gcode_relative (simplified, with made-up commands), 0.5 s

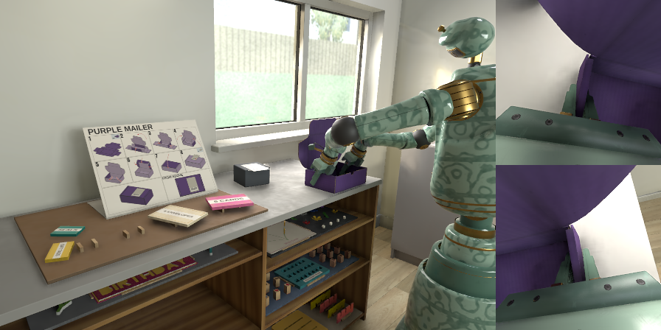R 558 -84 26, 48 -4 -88, -10 -100 -1, 18. L 576 148 28, 47 -6 -88, -11 -99 0, 9. Base. Camera -157 1382 440, 66 -72 -23, -74 -68 1

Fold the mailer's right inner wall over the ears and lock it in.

T1 G91 G1 X-0.4 Y0.4 Z5.4 A0.0 B0.3 C0.2 S18.0
T2 G91 G1 X-4.7 Y-0.9 Z-3.9 A-0.1 B-3.3 C0.6 S0.5
